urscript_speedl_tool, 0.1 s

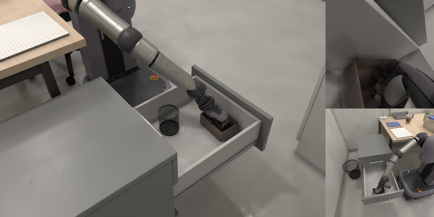R 176 893 825, 0 100 0, 92 0 -40, 0, tips 15 31 90, 16 46 91, 6 38 54, -8 36 48. Camera 1213, -4 69 73, 100 6 0

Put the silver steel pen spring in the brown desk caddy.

speedl(in_tool([-0.001, -0.011, -0.110, 0.00, 0.00, 0.00]), a=5)
rq_move(238)
set_thumb([0.000, -0.019, 0.001])
set_index([-0.010, 0.032, -0.002])
set_middle([0.000, -0.010, 0.031])
set_ring([0.000, -0.010, 0.031])
